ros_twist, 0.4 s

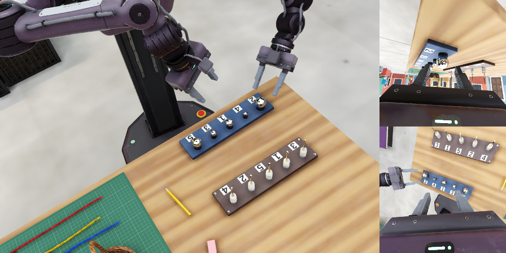R 483 75 257, 0 36 -93, 53 -79 -31, 56. L 408 284 65, 46 -64 -62, 82 58 1, 56. Camera 1107 -106 951, -60 11 -79, 37 92 -15

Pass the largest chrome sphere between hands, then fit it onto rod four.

right_twist: {linear: {x: -0.002, y: -0.001, z: 0.000}, angular: {x: 0.00, y: 0.00, z: 0.00}}
right_gripper: {position: 0.056}
left_twist: {linear: {x: 0.007, y: -0.010, z: -0.009}, angular: {x: 0.00, y: 0.00, z: 0.00}}
left_gripper: {position: 0.056}
